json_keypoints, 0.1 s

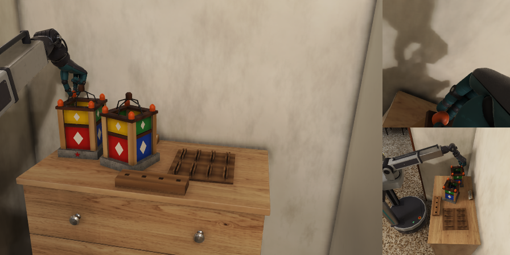R 807 -121 1164, 0 1 -100, 85 -52 0, 12, tips 15 34 121, 24 62 122, 6 61 123, -8 29 64, -17 31 57. Base. Camera -540 -489 1492, 94 -6 -33, -5 -100 3
{"arm": {"points": [806.7, -122.5, 1283.6, 793.6, -112.9, 1163.7, 821.0, -129.6, 1163.6], "thumb": [15.2, 34.2, 121.5], "index": [23.7, 61.9, 122.4], "middle": [5.9, 60.5, 122.8], "ring": [-8.1, 28.9, 64.3], "little": [-17.3, 31.1, 56.7]}, "base": [0.0, 0.0, 0.000]}

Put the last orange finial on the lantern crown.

{"arm": {"points": [806.9, -123.1, 1281.6, 798.9, -116.7, 1161.6, 816.0, -127.1, 1161.6], "thumb": [16.7, 47.9, 116.7], "index": [22.6, 55.6, 121.1], "middle": [5.7, 54.2, 120.4], "ring": [-7.7, 28.8, 63.5], "little": [-16.5, 31.2, 57.1]}}
